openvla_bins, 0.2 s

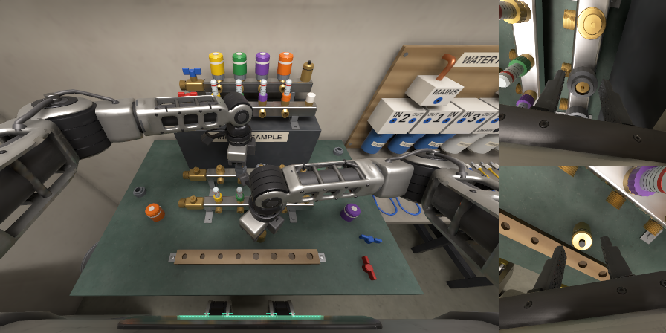R 33 168 454, 0 64 77, 71 -55 45, 48. L -30 3 543, 0 64 77, 9 -76 64, 47. Base. Head 0 50. Camera 1332, 0 -64 -77

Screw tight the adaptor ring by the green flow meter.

128 128 128 128 128 128 111 128 128 128 128 119 117 17 128 128 128 128 128
